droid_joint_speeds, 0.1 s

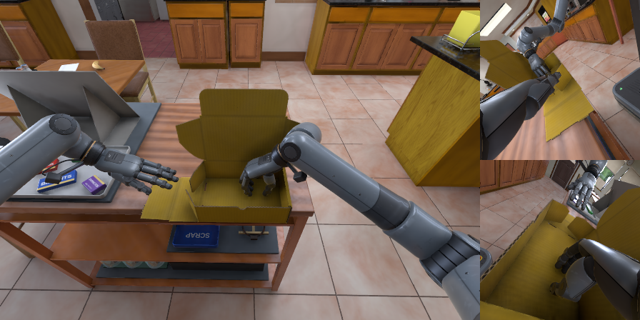R joints 36 40 -39 106 73 -74 -26, 525 -53 869, -5 -3 -100, 18 98 -4, 29, tips 16 24 124, 26 69 124, 6 69 124, -15 70 121. L joints 22 68 -18 101 113 -78 -68, 503 278 906, 1 -15 -99, 0 99 -15, 28, tips 59 -103 74, 33 -143 96, 6 -152 102, -21 -141 102. Torso joints 639. Base. Head 0 45. Camera 128 0 1397, 71 0 -71, 0 -100 0

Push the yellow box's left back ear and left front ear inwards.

[-0.01, 0.00, -0.01, 0.01, -0.01, 0.01, 0.00, 0.64, 0.000, 0.000, 0.000, 0.000, 0.000, 0.000, 0.000, 0.003, 0.011, 0.000, 0.000, 0.000, -0.01, -0.13, -0.31, -0.14, -0.12, 0.24, -0.21, 0.71, 0.000, 0.000, 0.000, 0.000, 0.000, 0.000, 0.000, 0.000, 0.000, 0.000, -0.017, -0.016, 0.006, 0.000, 0.000, 0.00, 0.00, 0.00]
